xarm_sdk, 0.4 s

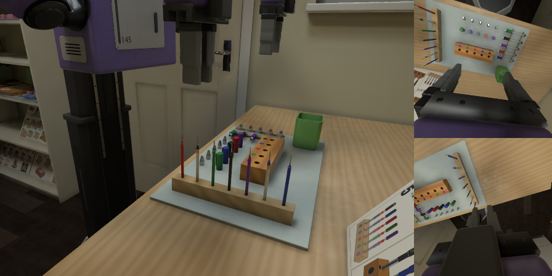R 500 -260 272, 0 0 -100, -3 -100 0, 20. L 502 55 300, 0 0 -100, -16 99 0, 94. Base. Camera 726 -601 333, -48 79 -37, 85 53 2
right.set_servo_cartesian([499.9, -259.6, 272.1, 179.8, 0.0, -1.5])
right.set_gripper_position(182)
left.set_servo_cartesian([502.3, 54.7, 300.4, -179.8, 0.1, -170.9])
left.set_gripper_position(849)
base.move(0.0, 0.0, 0.0)

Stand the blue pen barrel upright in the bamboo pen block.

right.set_servo_cartesian([499.4, -261.1, 271.9, 179.9, -0.1, -1.5])
left.set_servo_cartesian([501.9, 53.1, 300.2, -179.9, 0.1, -170.9])
base.move(0.0, 0.0, 7.3)
